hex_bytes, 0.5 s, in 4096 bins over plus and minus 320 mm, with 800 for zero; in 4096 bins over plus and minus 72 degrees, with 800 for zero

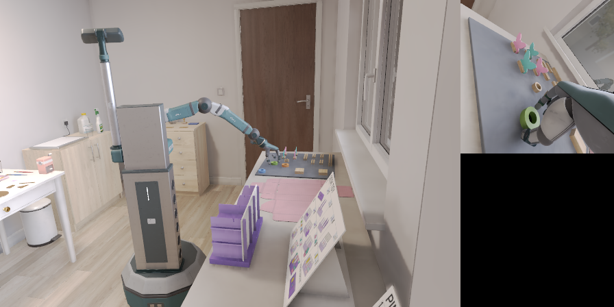R 255 640 1986, 13 99 -11, 96 -9 27, 30, tips 15 15 125, 15 78 126, 7 43 74. Base. Camera 669, -1 28 96, 100 5 0

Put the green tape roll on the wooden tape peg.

800800800800800800E327FE81A7FE8007D37FE800800800800800800
